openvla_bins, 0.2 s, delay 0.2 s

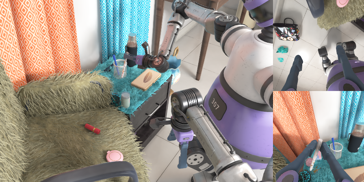R -47 -183 1519, -78 -25 57, 60 -8 79, 10. L 132 193 933, -4 78 62, -19 -61 77, 100. Camera 1054, 4 -78 -62

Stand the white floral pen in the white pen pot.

123 107 156 159 132 124 0 128 128 128 128 128 128 255
